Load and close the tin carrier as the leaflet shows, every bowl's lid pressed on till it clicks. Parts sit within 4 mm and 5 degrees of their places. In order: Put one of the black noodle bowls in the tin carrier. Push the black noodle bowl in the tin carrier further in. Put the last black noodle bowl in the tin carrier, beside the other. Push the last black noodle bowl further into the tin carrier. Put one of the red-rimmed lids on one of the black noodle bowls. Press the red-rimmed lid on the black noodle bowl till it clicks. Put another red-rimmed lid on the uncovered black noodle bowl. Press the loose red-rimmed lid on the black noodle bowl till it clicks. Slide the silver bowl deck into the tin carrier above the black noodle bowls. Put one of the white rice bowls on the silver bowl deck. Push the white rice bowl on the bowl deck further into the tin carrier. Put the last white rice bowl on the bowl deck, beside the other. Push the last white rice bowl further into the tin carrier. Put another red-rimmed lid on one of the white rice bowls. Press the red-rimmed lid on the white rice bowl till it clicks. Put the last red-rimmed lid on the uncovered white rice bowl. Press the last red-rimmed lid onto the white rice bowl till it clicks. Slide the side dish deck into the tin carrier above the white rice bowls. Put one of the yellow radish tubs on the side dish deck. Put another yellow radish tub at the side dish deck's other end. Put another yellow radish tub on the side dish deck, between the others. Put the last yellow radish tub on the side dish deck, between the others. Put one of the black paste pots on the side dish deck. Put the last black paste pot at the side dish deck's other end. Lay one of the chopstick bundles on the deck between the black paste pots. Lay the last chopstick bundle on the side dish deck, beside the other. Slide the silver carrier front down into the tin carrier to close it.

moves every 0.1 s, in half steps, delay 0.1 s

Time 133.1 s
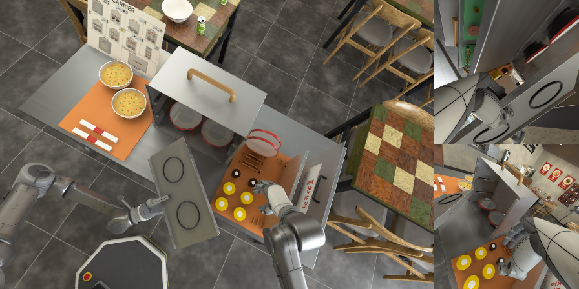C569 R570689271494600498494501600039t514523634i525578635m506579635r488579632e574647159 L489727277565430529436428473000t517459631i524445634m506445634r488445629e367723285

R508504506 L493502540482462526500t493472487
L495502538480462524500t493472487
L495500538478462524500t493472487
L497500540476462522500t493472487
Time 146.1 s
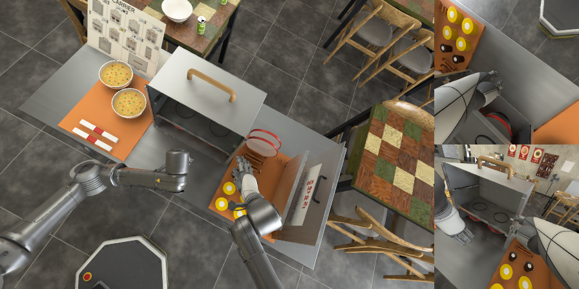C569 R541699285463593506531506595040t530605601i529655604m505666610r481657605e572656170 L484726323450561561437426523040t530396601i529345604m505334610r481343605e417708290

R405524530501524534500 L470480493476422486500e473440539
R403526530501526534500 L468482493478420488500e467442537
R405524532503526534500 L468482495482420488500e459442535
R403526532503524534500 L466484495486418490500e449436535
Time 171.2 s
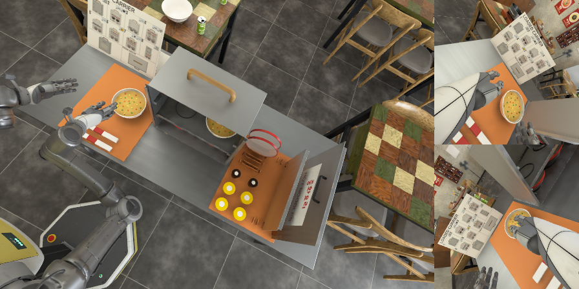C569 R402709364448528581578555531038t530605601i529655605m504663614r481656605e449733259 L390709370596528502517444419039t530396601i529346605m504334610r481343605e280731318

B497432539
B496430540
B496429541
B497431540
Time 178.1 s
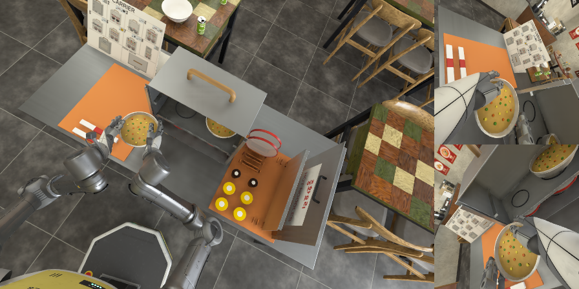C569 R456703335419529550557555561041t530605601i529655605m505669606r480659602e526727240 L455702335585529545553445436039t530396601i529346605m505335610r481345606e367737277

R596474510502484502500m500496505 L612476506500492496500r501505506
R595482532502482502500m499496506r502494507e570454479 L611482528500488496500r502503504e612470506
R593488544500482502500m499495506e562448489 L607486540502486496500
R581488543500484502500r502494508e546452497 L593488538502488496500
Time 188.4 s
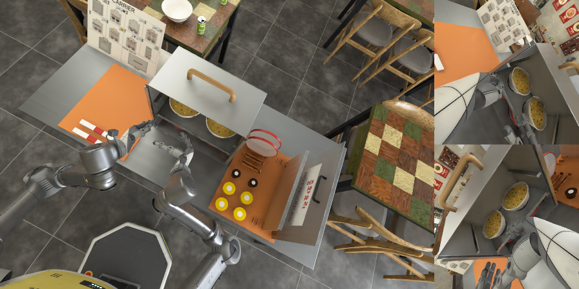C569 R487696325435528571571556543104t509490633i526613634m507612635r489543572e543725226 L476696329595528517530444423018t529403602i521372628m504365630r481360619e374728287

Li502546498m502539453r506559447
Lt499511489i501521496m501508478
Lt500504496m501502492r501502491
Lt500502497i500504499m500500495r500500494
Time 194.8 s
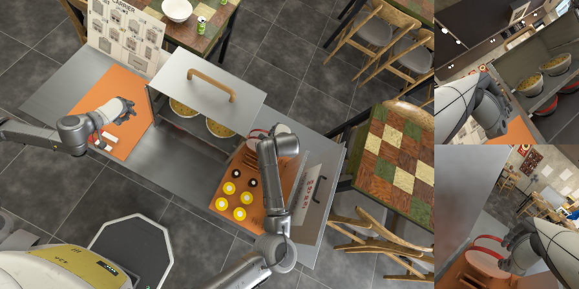C569 R595715340500600499545500589025t515530634i526571635m507571635r489543571e573676229 L448705353534587536444549433000t522453587i519450634m507453580r489456572e328684317

R500498498
hold
hold
hold
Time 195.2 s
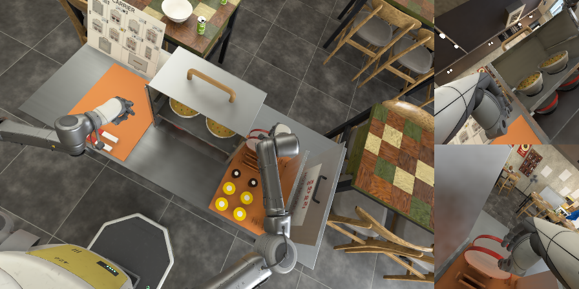C569 R595715340500600500545500589025t515530634i526571635m507571635r489543571e573676229 L447705353533587537442550435000t522453587i519450634m507453580r489456572e326683316

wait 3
R500498496 L500498498
hold
R500498498
R500498498
hold
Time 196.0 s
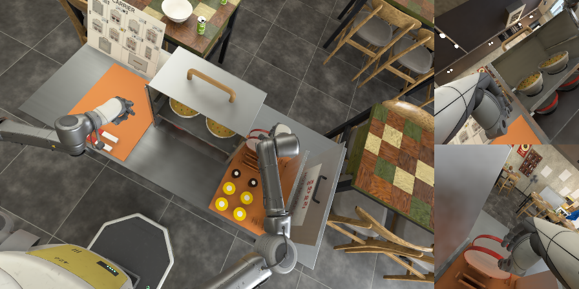C569 R595715340500600500545500589025t515530634i526571635m507571635r489543571e573676229 L447705353533587537442550435000t522453587i519450634m507453580r489456572e327684316

R500502498
R498510498
R498520496
R498530496
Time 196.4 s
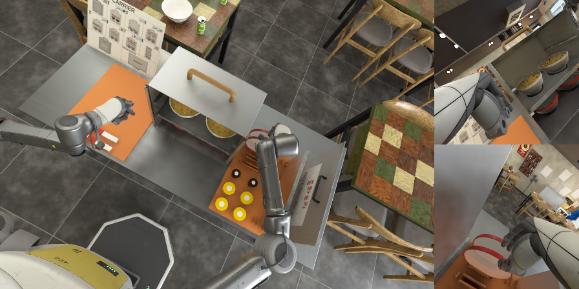C569 R595716340500600500545500589025t515530634i526571635m507571635r489543571e573677229 L447705353533587537442550435000t522453587i519450634m507453580r489456572e327684316

R500536496500498502500
R500538496
R500534496
R498526496e496510504
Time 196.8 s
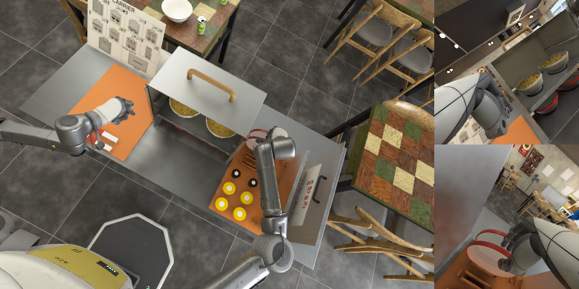C569 R595724339499600500544501590025t515530634i526571635m507571635r489543571e572680228 L447705353533587537442550435000t522453587i519450634m507453580r489456572e327684316

R498516498e496506504
Re496502506
hold
hold
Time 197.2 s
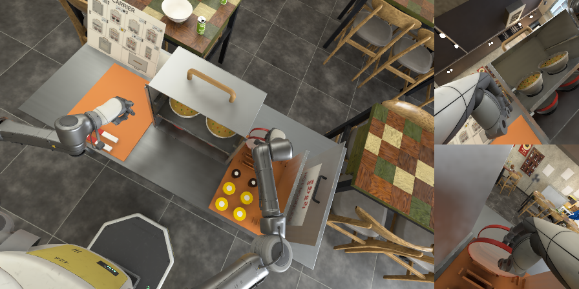C569 R595727339500600500545500590025t515530634i526571635m507571635r489543571e572682228 L447705353533587537442550435000t522453587i519450634m507453580r489456572e327684316

hold
Rt501504500i500497500m500496500
Rt501505500i500496500m500495500
Rt501505500i500496500m500495500
Rt501504500i500496500m500495500
Rt501503500i500496500m500495500
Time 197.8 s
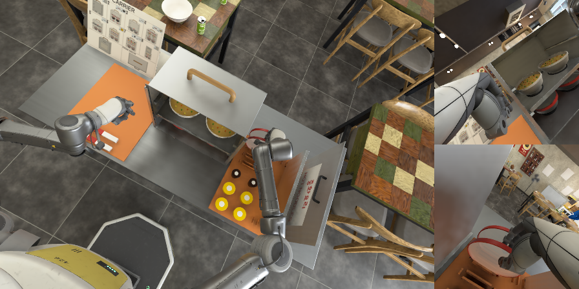C569 R595727339500600500545500590017t516534634i526568635m507567635r489543571e572682228 L447705353533587537442550435000t522453587i519450634m507453580r489456572e327684316

Rt501503500i500495500m500495500
Rt501503500i500495500m500495500
Rt501503500i500495500m500495500
Rt501503500i500495500m500494500
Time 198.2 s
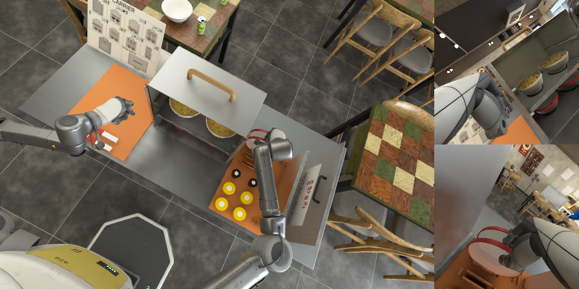C569 R595727339500600500545500590007t517538634i526562635m507560636r489543571e572682228 L447705353533587537442550435000t522453587i519450634m507453580r489456572e327684316

Rt501503500i500495500
Ri499499499m500498498
Rt501511496i499496498m500495496r500500498
Rt502519493i498493497m499492495r500500497
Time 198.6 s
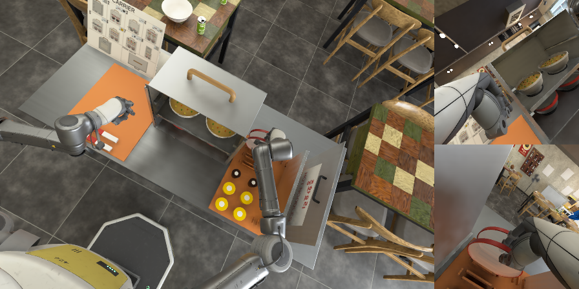C569 R595727339500600500544500590002t517539635i526557635m507557636r489543571e572682228 L447705353533587537442550435000t522453587i519450634m507453580r489456572e327684316

Rt502520492i498491497m499490495r500500497
Rt502519493m499489495r500500497
Rt502519492i498491496r500500497
Rt502519492r500500497
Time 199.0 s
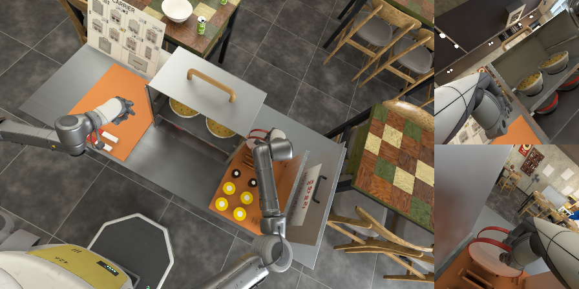C569 R595727339500600500544500590000t517542634i525557635m507557635r489543568e572682228 L447705353533587537442550435000t522453587i519450634m507453580r489456572e327684316

Rt502520492r500501497
Rt502519493r500501497
Rt502519493i498492497r500501497
Rt502520492r500501497
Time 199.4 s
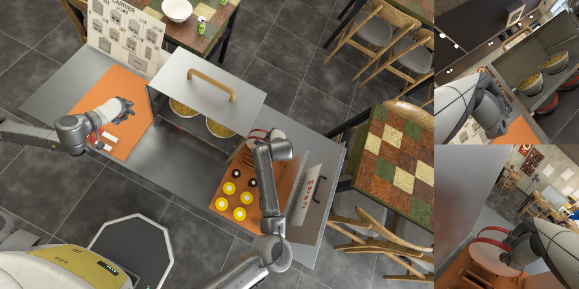C569 R595727339500600500544500590000t517541634i525557635m508556635r489544564e572682228 L447705353533587537442550435000t522453587i519450634m507453580r489456572e327684316

Rt502520492
R500492496t502520493r500501498
R500482496t502520492r500502499
R498470496t501519492
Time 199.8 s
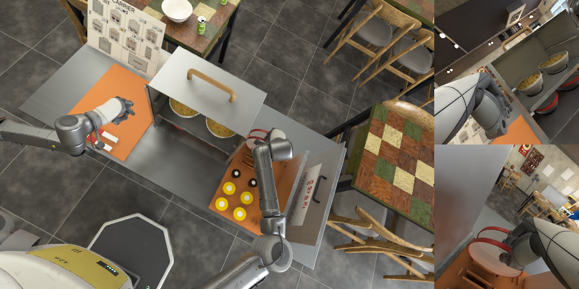C569 R595727339500600500544500590000t517542634i525557635m508556635r489545561e572682228 L447705353533587537442550435000t522453587i519450634m507453580r489456572e327684316

R494458492500498498500t501519492
R486454480498494496500t501519492
R473458462496490492500t501519492
R459468443492482486500t501519492
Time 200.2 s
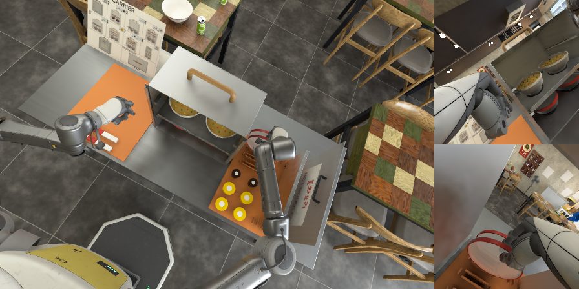C569 R594719338501600500543500590000t517542634i525557635m508556635r489547560e574678226 L447705353533587537442550435000t522453587i519450634m507453580r489456572e327684316

R445480425490476482500t501519492
R436488413490472478500t501519493e525482432
R434494405488470478500t501519493e523478430
R432494403486468478500t501519493e519476432
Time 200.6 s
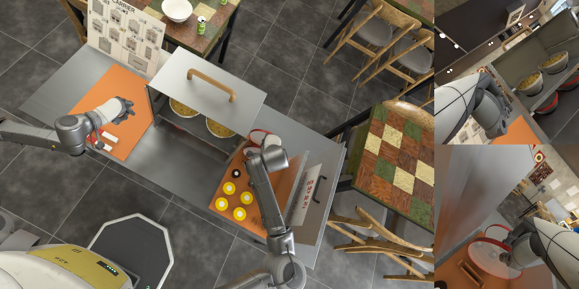C569 R584715324515599496529500596000t517542634i525557635m508556635r489547560e579675213 L447705353533587537442550435000t522453587i519450634m507453580r489456572e327684316

R430496403486468478500t501520493i498492497e515476436
R430496405488470478500t501520492
R430498407486470476500t501519492
R424498417486466474500t501519492m498489494
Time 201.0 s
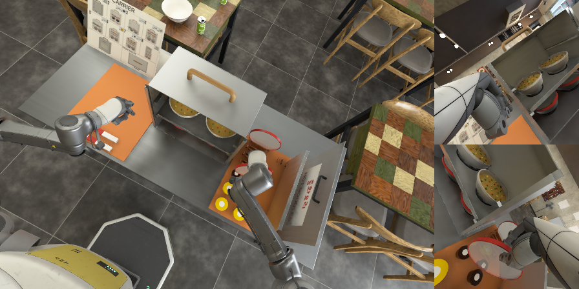C569 R571713304533594493508504600000t517542634i525557635m508556635r489547560e583670198 L447705353533587537442550435000t522453587i519450634m507453580r489456572e327684316

R417500434483464472500t501519492
R409502458481460470500t501519492
R400504484479454466500t501519492
R390506504479450462500t501519492
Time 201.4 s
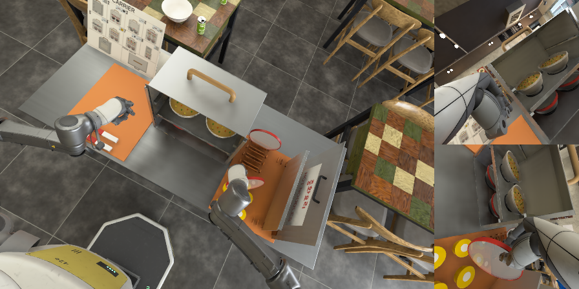C569 R556713291553585496484515598000t517542634i525557635m508556635r489547560e583668195 L447705353533587537442550435000t522453587i519450634m507453580r489456572e327684316

R386508516479448458500t501519492
R386508520479448458500t501519493e464518629
R386508520479446458500t501519493e454506631
R386508518479446458500t501519493
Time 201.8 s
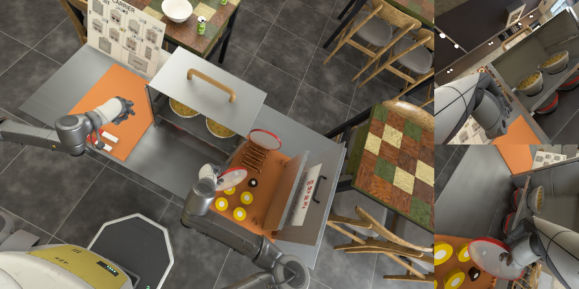C569 R535714294574566509458536583000t517542634i525557635m508556635r489547560e578673217 L447705353533587537442550435000t522453587i519450634m507453580r489456572e327684316

R388508518479448458500t501520493
R390508518479448458500t501520492
R392508518479446458500t501520492
R396506518479446460500t501519492
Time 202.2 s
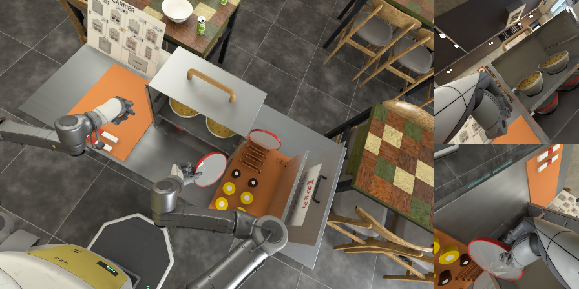C569 R512715299584544532446562557000t517542634i525557635m508556635r489547560e565673244 L447705353533587537442550435000t522453587i519450634m507453580r489456572e327684316

R400504520481448460500t501519492
R410502526481448460500t501519492
R427496535479448460500t501519492
R447488547479446460500t501519492
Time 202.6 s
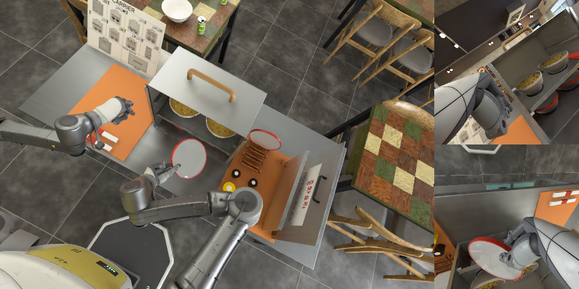C569 R491715305577525558452584527000t517542634i525557635m508556635r489547560e547669263 L446705353533587537442550435000t522453587i519450634m507453580r489456572e327684316

R465482557481446460500t501519493i499493497
R479478560481448460500t501519493
R485476560481452464500t501519492
R489480550485460470500t501520492
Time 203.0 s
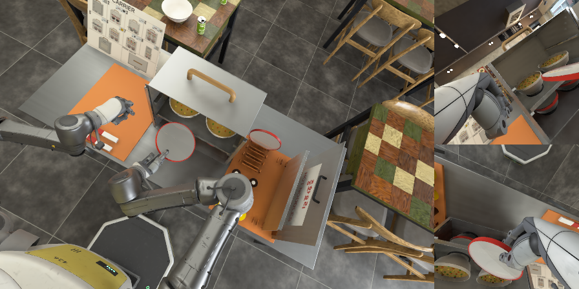C569 R481712317557515581475597500000t517542634i526557635m508556635r489547560e538656270 L447705353533587537442550435000t522453587i519450634m507453580r489456572e327684316

R493484536490470478500t501519492
R496490522494480486500t501519492
R498492510496490494500t501519492
R500496502498496498500t501519492
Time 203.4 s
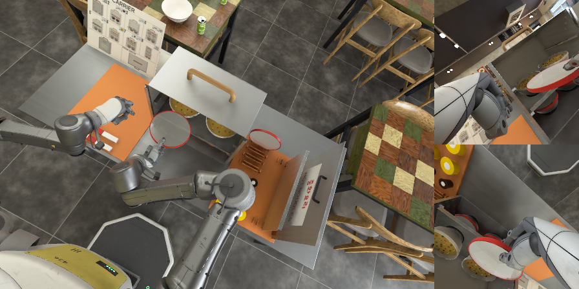C569 R478709327540514591494599488000t517542634i526557635m508556635r489547560e536648270 L446705353533587537442550435000t522453587i519450634m507453580r489456572e327684316

Rt501519492
Rt501519492
Rt501519492
Rt501519492
Rt501519492
Rt501519492
R502498496t501519492
Rt501519493
Rt501519493
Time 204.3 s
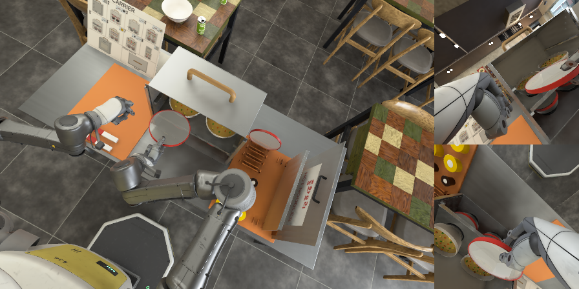C569 R478709327538514591495599487000t517542633i526557635m508556635r489547560e536647270 L446705353533587537442550435000t522453587i519450634m507453580r489456572e327684316

Rt501519493
Rt501520492
R502498500t501520492
R508500512502500498500t501520492
R515504528t501519492
R523506548502500496500t501519492
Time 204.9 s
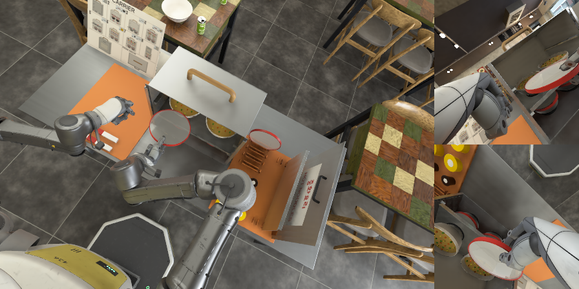C569 R479709328538514591495599487000t517542634i526557635m508556635r489547560e536647270 L446705353533587537442550435000t522453587i519450634m507453580r489456572e327684316

R529508563502500496500t501520492
R533510573502500494500t501519492
R533512573504500494500t501519492e490504506
R531512567504500494500t501519492e486506508
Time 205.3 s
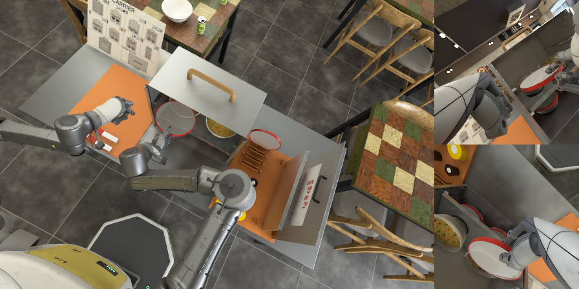C569 R484711341539511591498599488000t517542633i526557635m508556635r489547560e536648271 L447705353533587537442550435000t522453587i519450634m507453580r489456572e327684316

R527510562504500494500t501519492e488512508
R521512546t501519492
R515514528502500498500t501519493
R508514514t501519493
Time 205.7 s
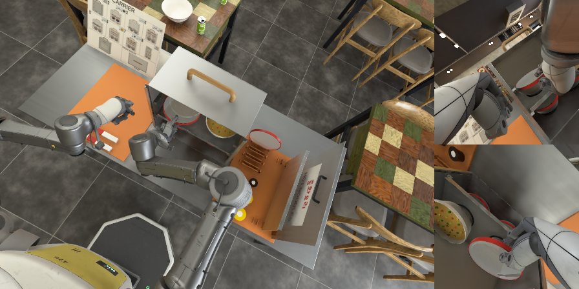C569 R490714355540508591502600490000t517542633i526557635m508556635r489547560e534650272 L446705353533587537442550435000t522453587i519450634m507453580r489456572e327684316

R504510506504498500500t501519493i498494498
R502506500502498500500t501520492
Rt501520492
Rt501519492i499493497
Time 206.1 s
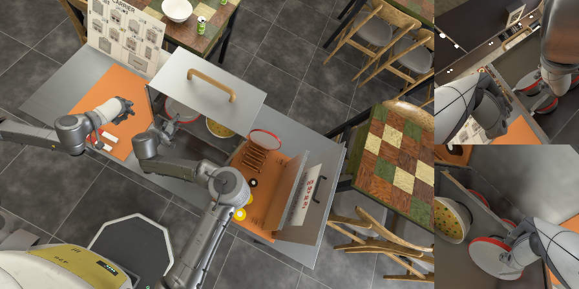C569 R491716357540506591503600492000t517542634i526558635m508556635r489547560e533652273 L447705353533587537442550435000t522453587i519450634m507453580r489456572e327684316

Rt501519492
Rt501515495i499495498m498492496
Rt500505499i499498500m499497499
Rt500499500i499500500m501500500
Ri499501500m501501500
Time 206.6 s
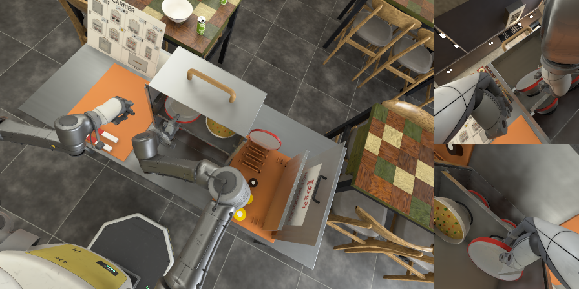C569 R491716357540507591503600492000t517541634i526558636m507556636r489547560e533652273 L446705353533587537442550435000t522453587i519450634m507453580r489456572e327684316

Ri500501500
Rt500500499i500502500m500501500
Rt500498500i500503500m500503500
Rt499493500i500507500m500509499r500499503
Rt498490500i500510500m499513499r500497507
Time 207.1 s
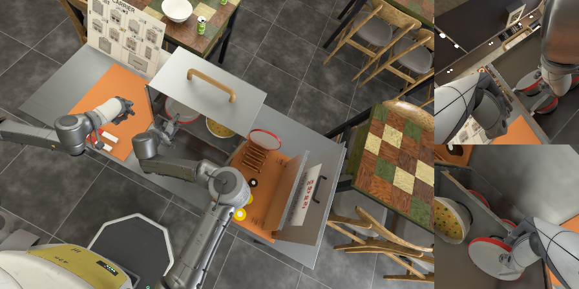C569 R491716357540507591503600492004t517539633i525560635m508559636r489547560e533652273 L446705353533587537442550435000t522453587i519450634m507453580r489456572e327684316

Rt498490500i500510500m499512500r500497507
Rt499494500i500507500r500498507
Rt500498500
Rr500500503
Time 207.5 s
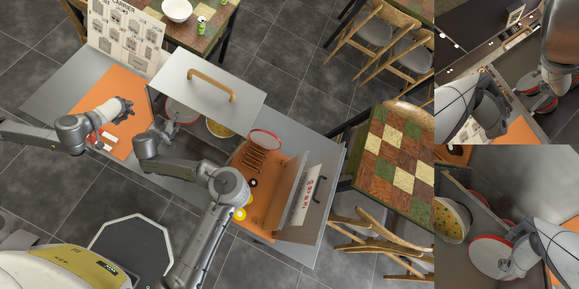C569 R491716357540507591503600492027t515528634i525571635m507572635r489544568e533652273 L446705353533587537442550435000t522453587i519450634m507453580r489456572e327684316

hold
hold
R500500496498500504500
R500502496496500506500
R502502496494500506500
